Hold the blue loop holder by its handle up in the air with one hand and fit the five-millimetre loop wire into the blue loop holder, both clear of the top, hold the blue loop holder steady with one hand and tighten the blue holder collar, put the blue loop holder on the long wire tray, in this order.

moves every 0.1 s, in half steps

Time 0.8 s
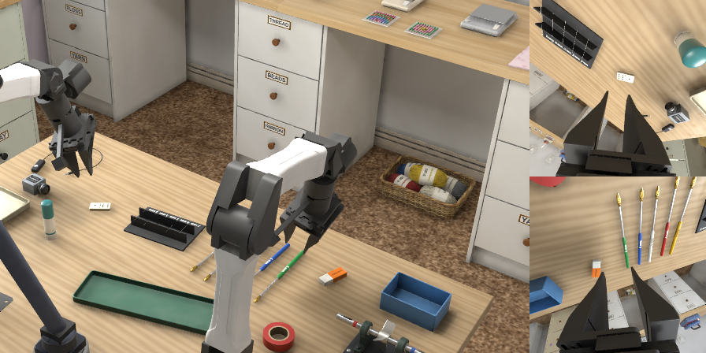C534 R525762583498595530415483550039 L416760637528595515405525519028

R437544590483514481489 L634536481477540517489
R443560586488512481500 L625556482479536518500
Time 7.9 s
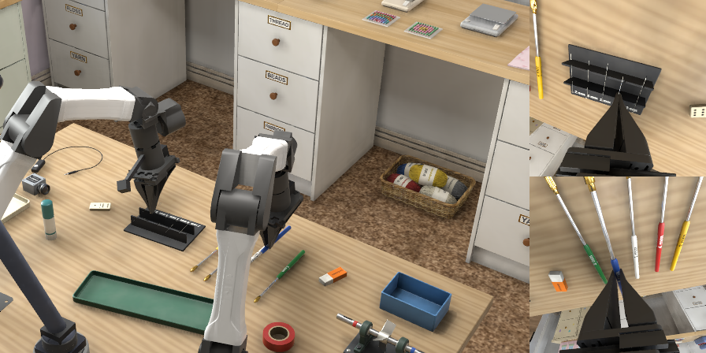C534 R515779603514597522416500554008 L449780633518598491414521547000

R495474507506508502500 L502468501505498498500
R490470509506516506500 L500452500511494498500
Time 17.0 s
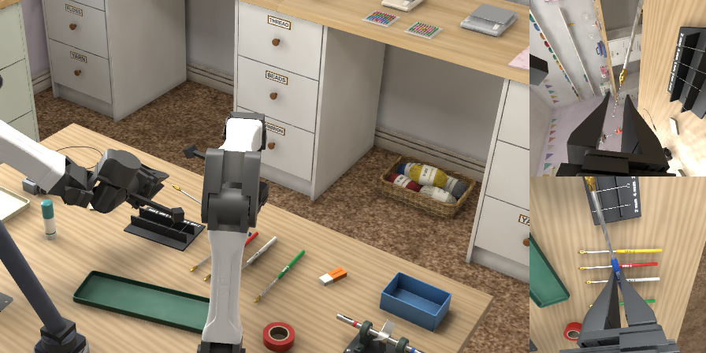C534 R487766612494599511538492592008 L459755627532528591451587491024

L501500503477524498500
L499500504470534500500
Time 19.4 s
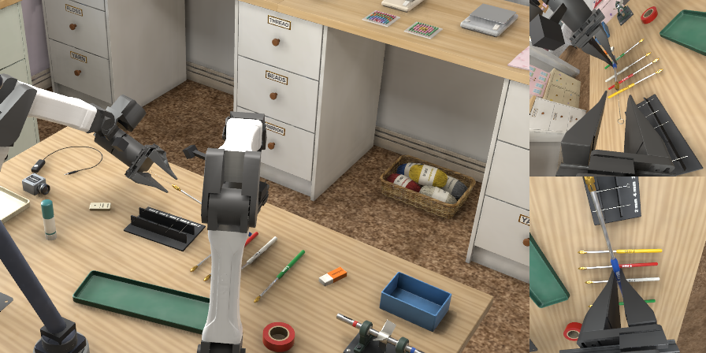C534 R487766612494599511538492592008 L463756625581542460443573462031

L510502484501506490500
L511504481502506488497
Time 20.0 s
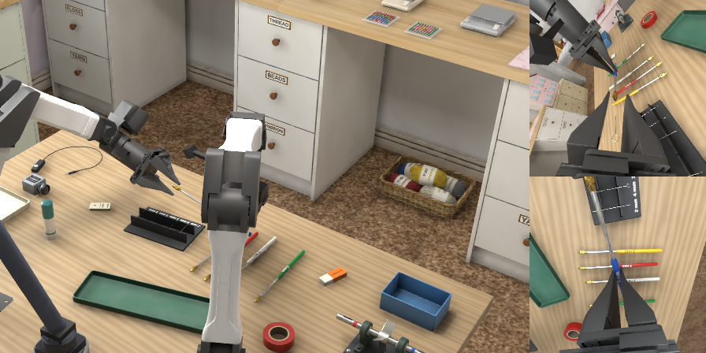C534 R487766612494599511538492592008 L465757621583536457449580468024

L503498497502502494500
L500498500501500498497
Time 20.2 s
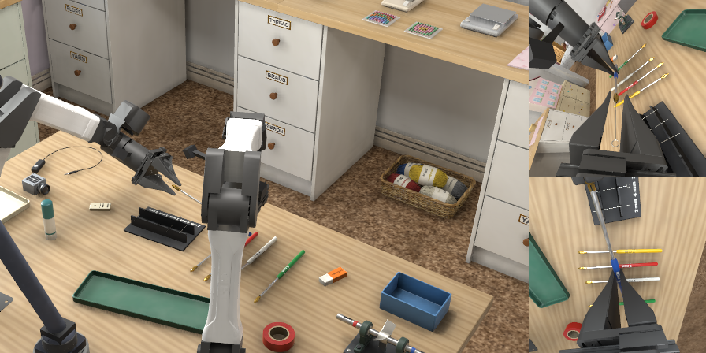C534 R487766612494599511538492592008 L466757621584535458450581469021

L501496498
L500496500
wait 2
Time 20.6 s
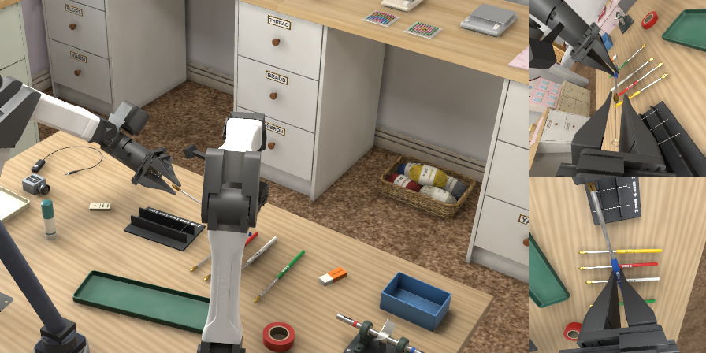C534 R487766612494599511538492592008 L466757621584535458450581469018

L500496500501500498497
L500496500
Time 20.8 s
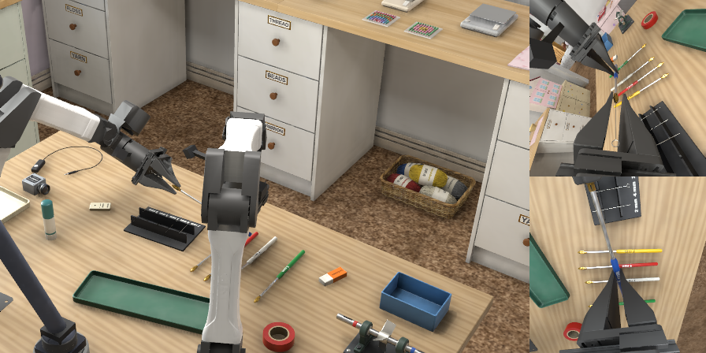C534 R487766612494599511538492592008 L466757622584535458451581469015

L501496498501502498497
hold
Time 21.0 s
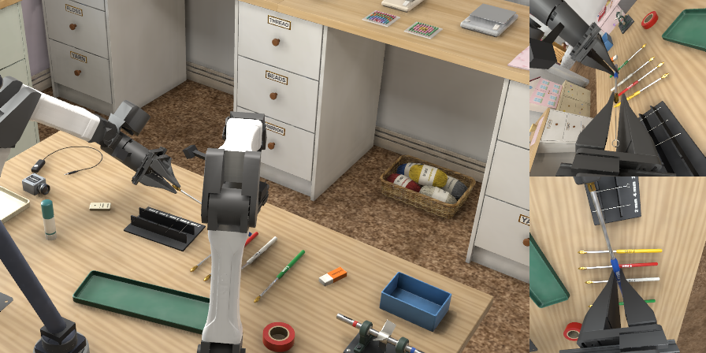C534 R487766612494599511538492592008 L466757621584535458451581469012

L500496500500500500497
hold
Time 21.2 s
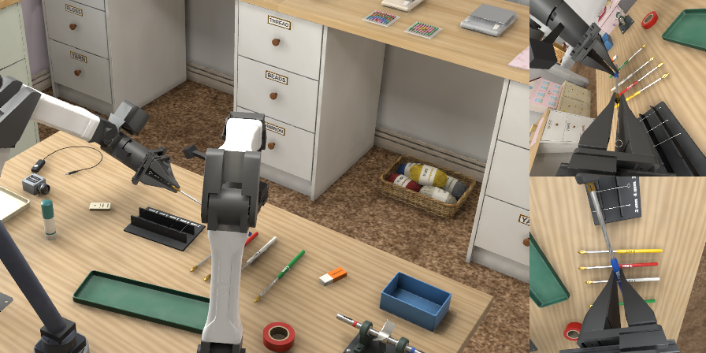C534 R487766611494599511538492592008 L466756621584535457451581469008

L499496502500500500497
hold
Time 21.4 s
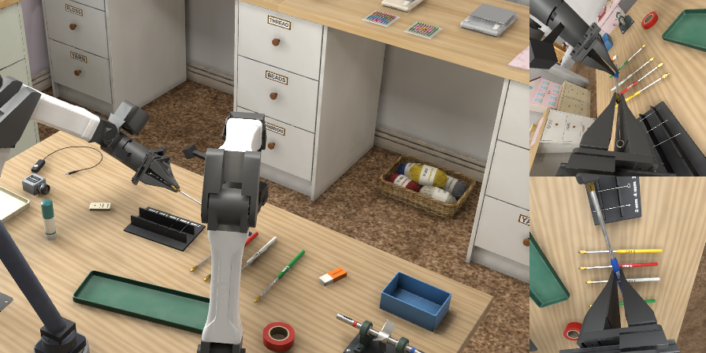C534 R487766611494599511538492592008 L466757622584535458451581469006

R495498502
hold
L502498501510504495500
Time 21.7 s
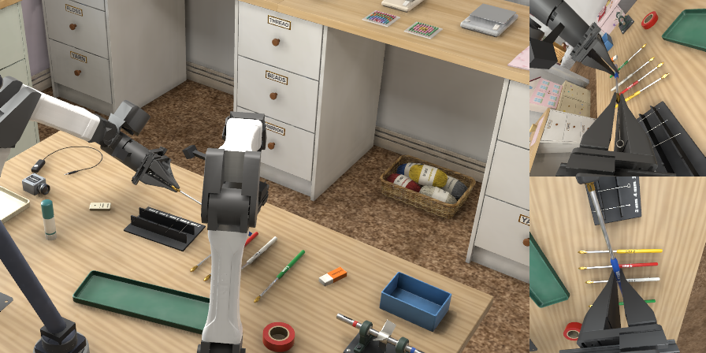C534 R487766611494599511538492592008 L466757621584535458451581469006

L504500501530510487500
L503496503555520477500
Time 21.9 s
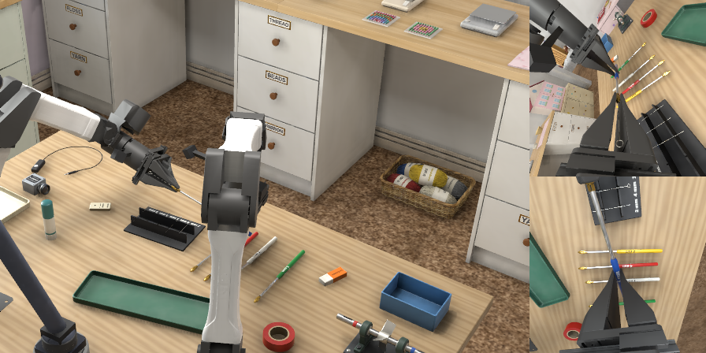C534 R487766611494599511538492592008 L466756621584534458453585477006

L501490503578528466500
L501486503593534458507
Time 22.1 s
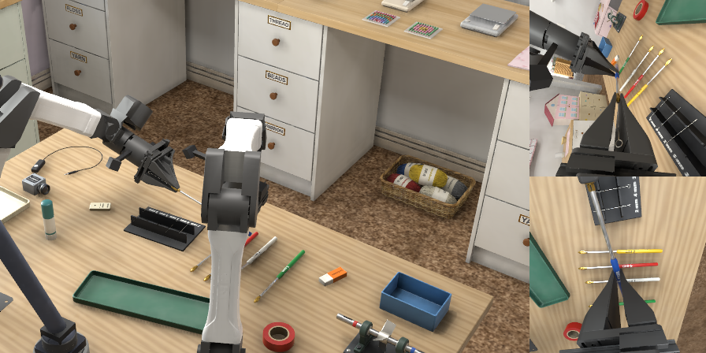C534 R487766611494599511538492592008 L466756621584535458462593502006

L501488503601536455500
L501492503600536456500
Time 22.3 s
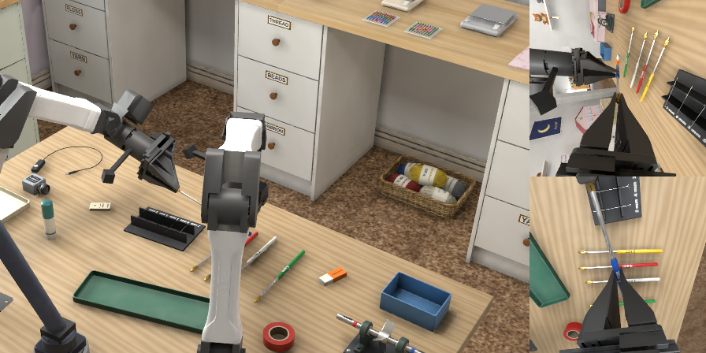C534 R487766611494599511538492592008 L466756621584536459479591536006

L500498500600536456500
L500500500598536456500
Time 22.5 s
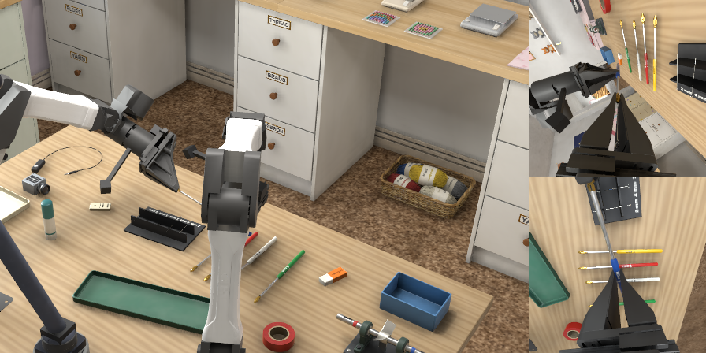C534 R487766611494599511538492592008 L466756621584536460498576565006

L500500500598536456500
L499500502598536456500
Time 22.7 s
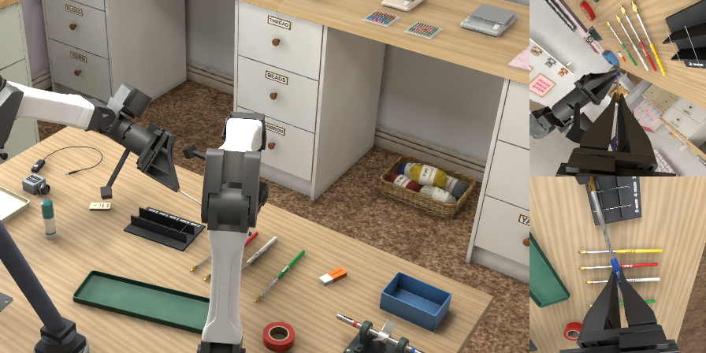C534 R487766611494599511538492592008 L466757621585536461518549585006

L499500502597536458500
L499500504600536456500
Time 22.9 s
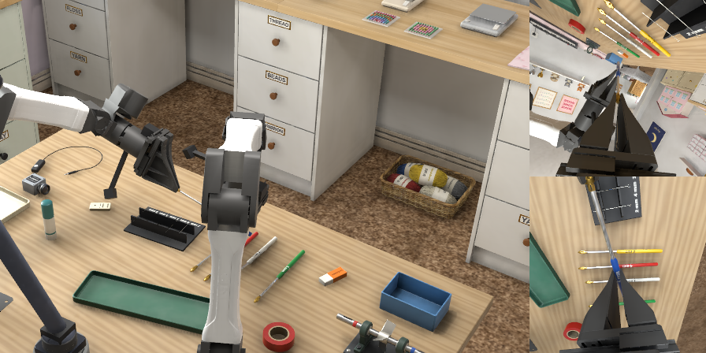C534 R487766611494599511538492592008 L466757621585536462535516592006

L499500504598536456500
L499500504598536456500
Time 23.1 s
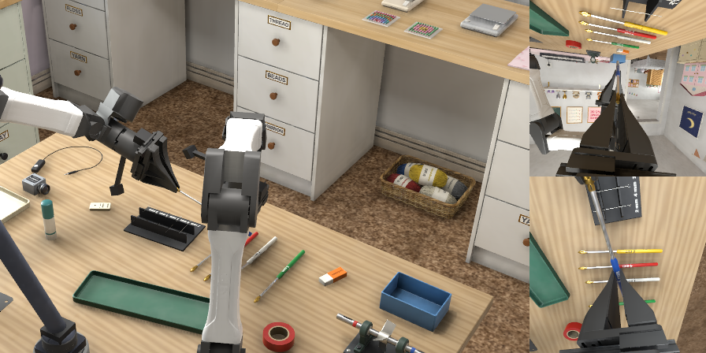C534 R487766611494599511538492592008 L466757622586535462546480586006

L499498504595536457500
L497496503586530460500
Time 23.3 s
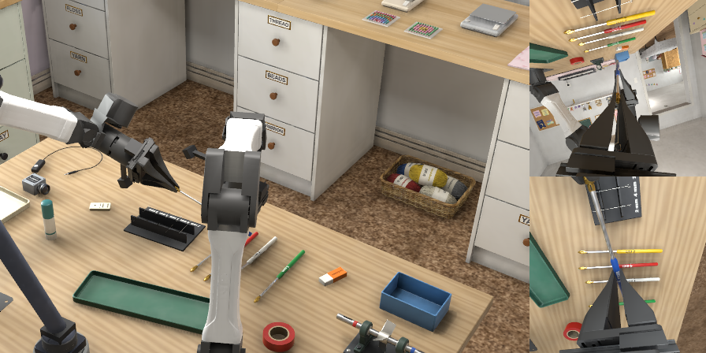C534 R487766611494599511538492592008 L466757622586534462550455574006

L497496503569524467500
L497496503548516477514
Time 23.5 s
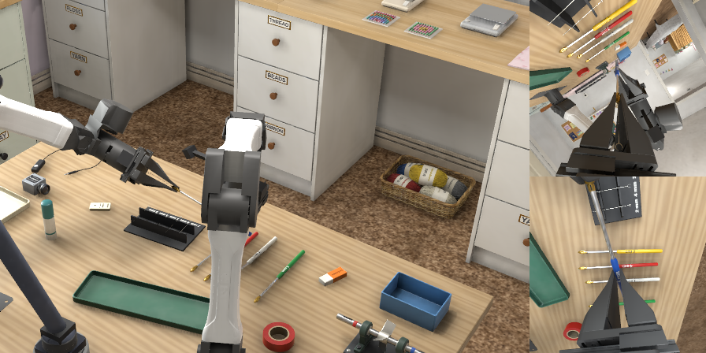C534 R487766611494599511538492592008 L466757622586533462549427548006

hold
hold
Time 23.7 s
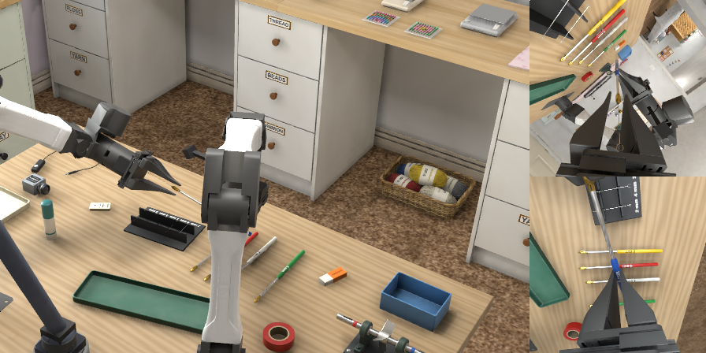C534 R487766611494599511538492592008 L466757622586533462548422540020

hold
L501496504492494504500
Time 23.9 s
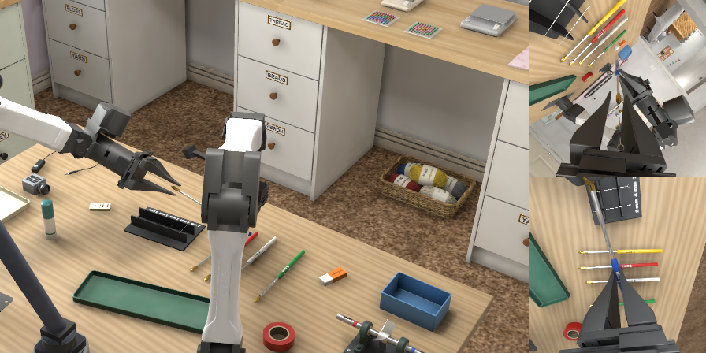C534 R487766611494599511538492592008 L466757622586533462548422540020

L501504509473484516500
L502506511446474528500
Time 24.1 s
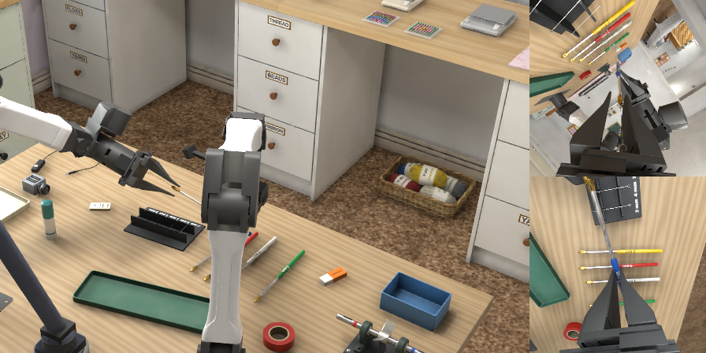C534 R487766611494599511538492592008 L466758622586534462550428548020

L504502512424466537500
L502502505406462544500
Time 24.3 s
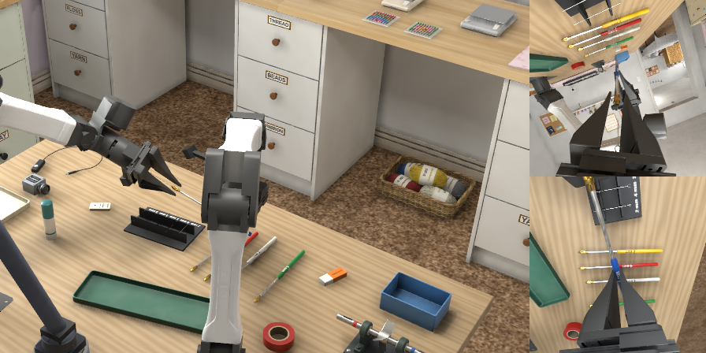C534 R487766611494599511538492592008 L466757622586534463550447568020

L499502502398460549500
L497502501399462547500
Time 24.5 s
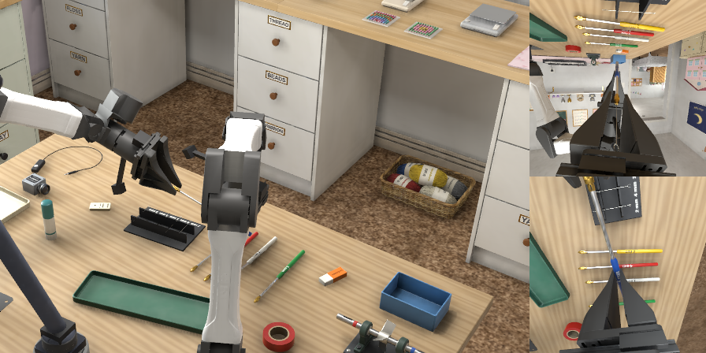C534 R487766611494599511538492592008 L466757622586536463543492590020

L499502502399462547500
L499502502399462547500
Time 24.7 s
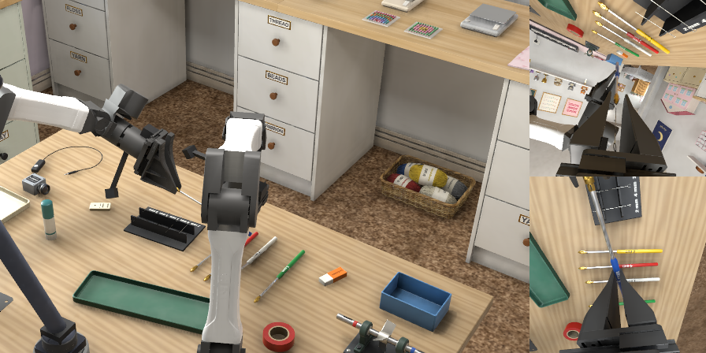C534 R487766611494599511538492592008 L466757622585537462529528591020

L500500500399462547500
L499498502399462547500
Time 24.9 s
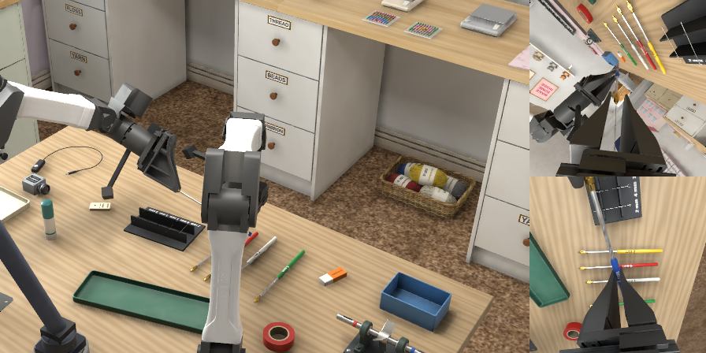C534 R487766611494599511538492592008 L466757622584537461510560579020

L501498503397460547500
L501504504397460547500
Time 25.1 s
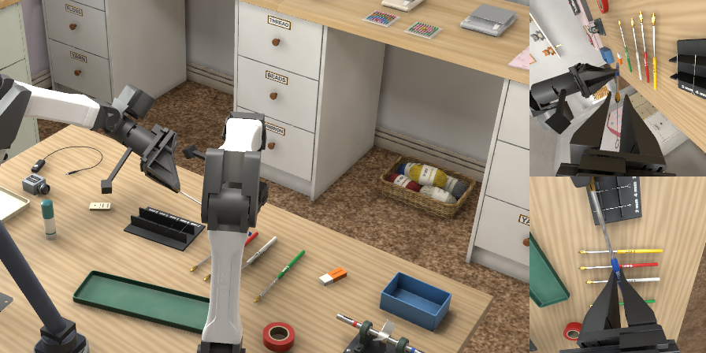C534 R487766611494599511538492592008 L466757622584537460489584553020

L497510501399462547500
L499512504410466540500
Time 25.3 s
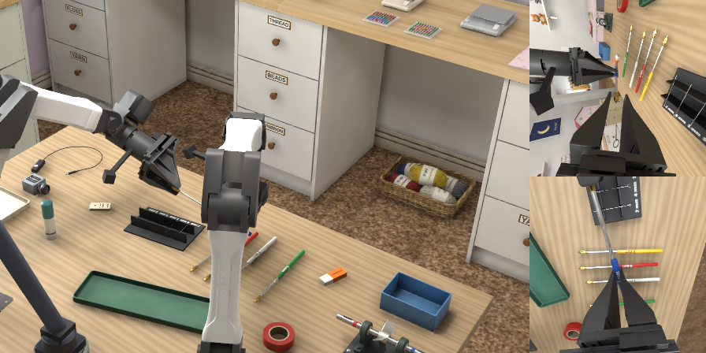C534 R487766611494599511538492592008 L466757622583536459470593520020

L499508504427472532500
L497510503452482521500
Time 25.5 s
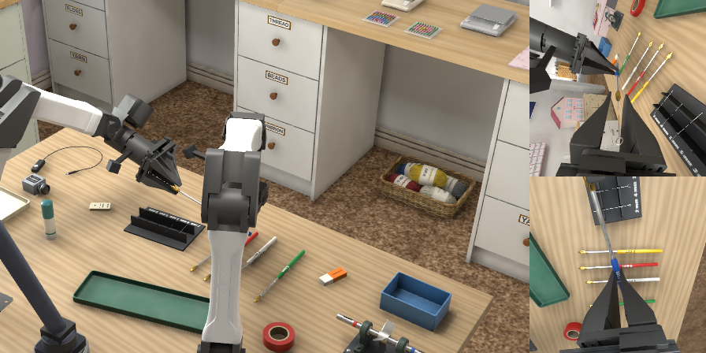C534 R487766611494599511538492592008 L466757623584535458460592497020

L497512501475492512500
hold
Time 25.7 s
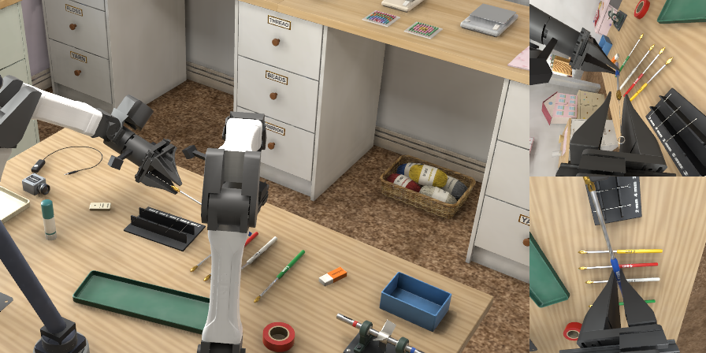C534 R487766611494599511538492592008 L466757623584536458458590492020

L498512499
hold
L499506497498500499500
L498498493503498497500
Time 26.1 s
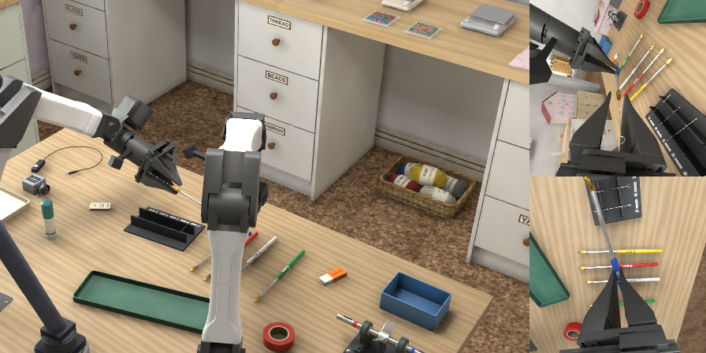C534 R487766611494599511538492592008 L466757623584535458458590492020

L499492491506496496500
L499488491506494496500
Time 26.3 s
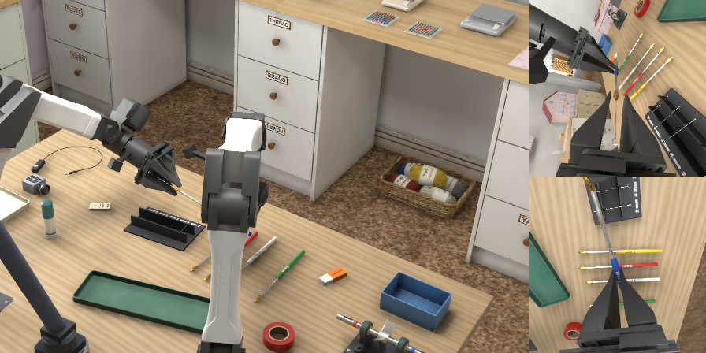C534 R487766611494599511538492592008 L466758622584535459458591492020

L500484494506496494500
L501486498
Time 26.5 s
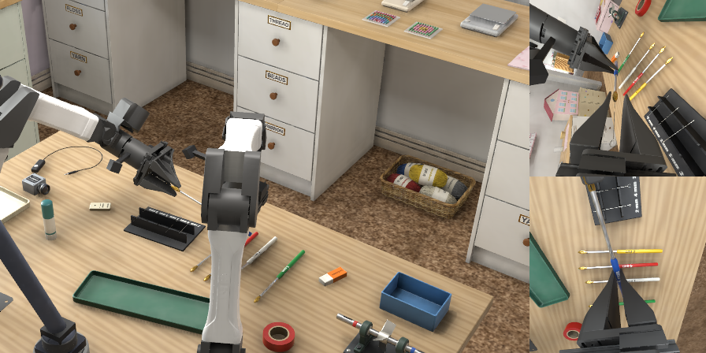C534 R487766611494599511538492592008 L466758622585535461459591492020

L500490500504500495500
L500494500
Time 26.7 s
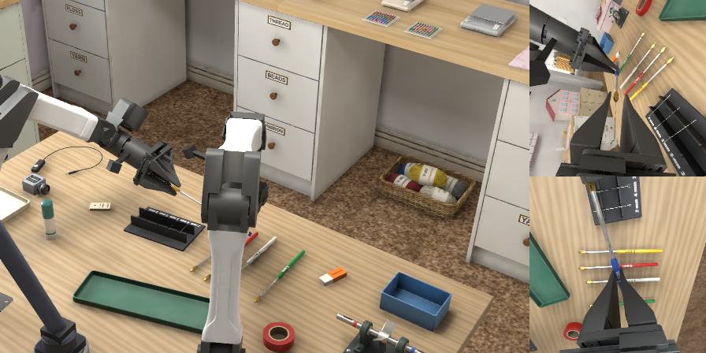C534 R487766611494599511538492592008 L466757622586534461460591493020

L501494498
L501494496501502498500
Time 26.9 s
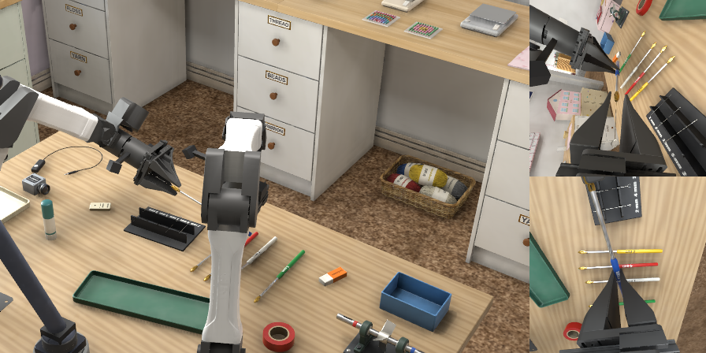C534 R487766611494599511538492592008 L466757622586534461460592493020

hold
hold
L500494500501500498497
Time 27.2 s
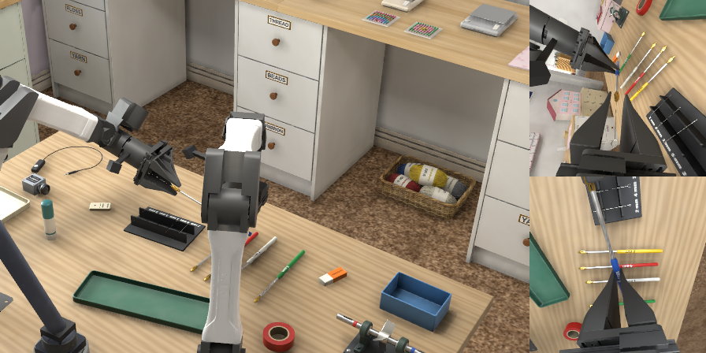C534 R487766611494599511538492592008 L466757622586534462460592493019

hold
L501494496501502498497
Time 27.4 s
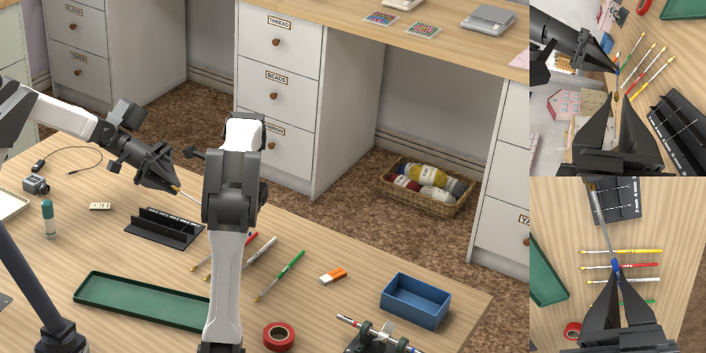C534 R487766611494599511538492592008 L466757622586534462460592493014

hold
L498494499501500498497
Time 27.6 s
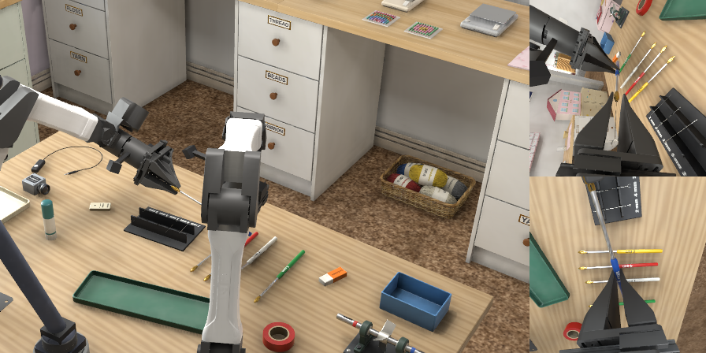C534 R487766611494599511538492592008 L466757622586534462460592493011

hold
L501496496501502498497
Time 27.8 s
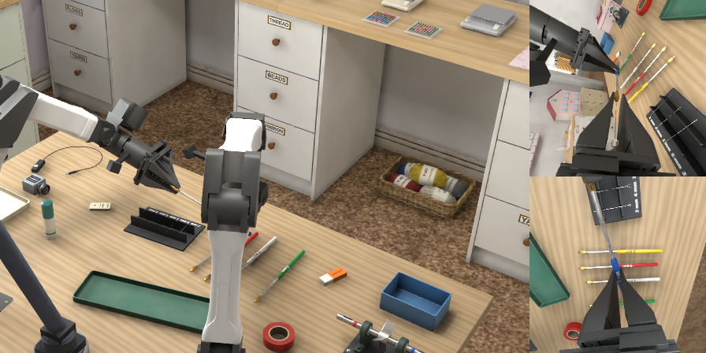C534 R487766611494599511538492592008 L466757622586534461460592493007

hold
L500496500501500498497
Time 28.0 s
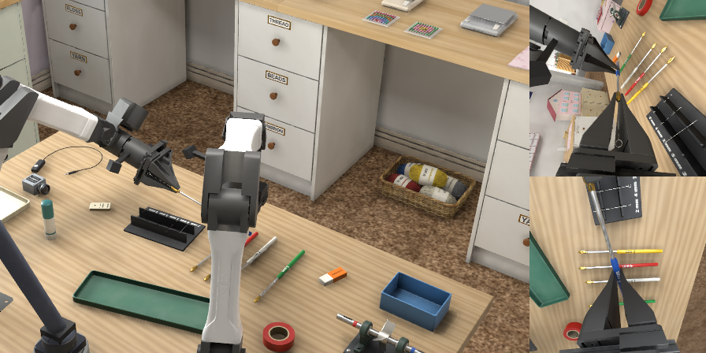C534 R487766611494599511538492592008 L466757622586534461460592493006

hold
L501494498503502497500
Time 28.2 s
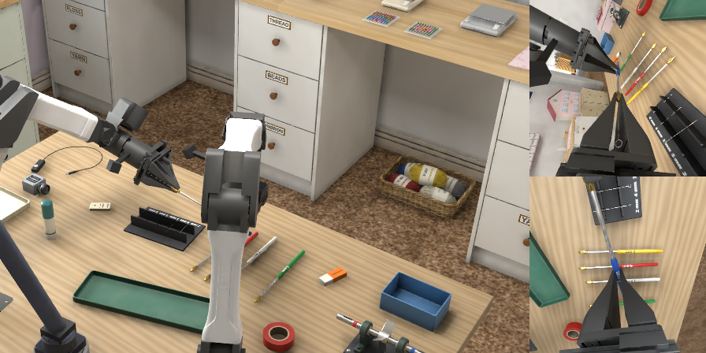C534 R487766611494599511538492592008 L466757622586534461461592493006

L503490499520508490507
L505484498541516480500
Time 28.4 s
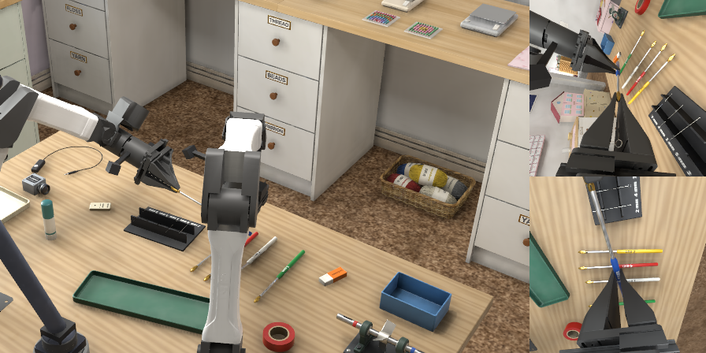C534 R487766611494599511538492592008 L466757622586534461464593501006

L504480499564524469500
L505482498581530463500
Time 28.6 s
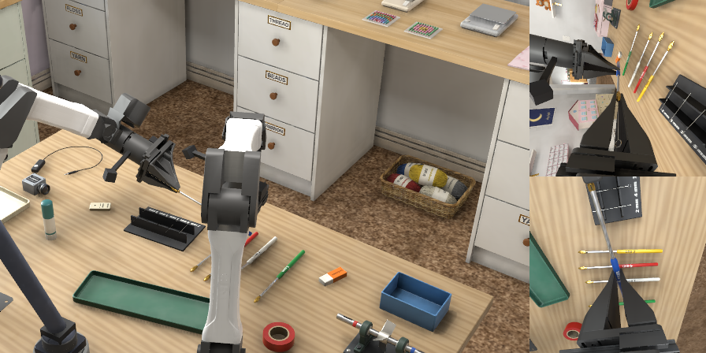C534 R487766611494599511538492592008 L466757622586533461474594524006

L501486496588532459500
L500492494588534459500
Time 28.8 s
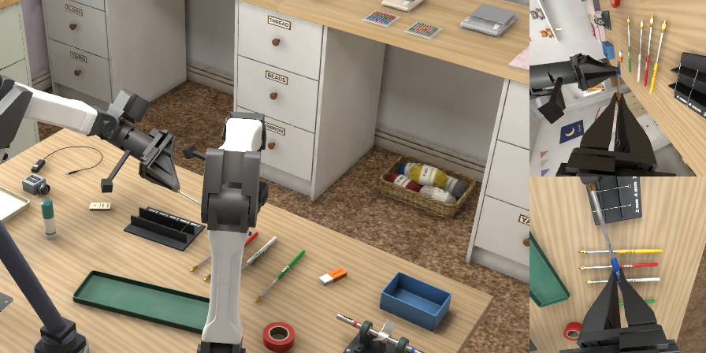C534 R487766611494599511538492592008 L466757622586533461491585553006

L500494494588534459500
L499494496591534458500
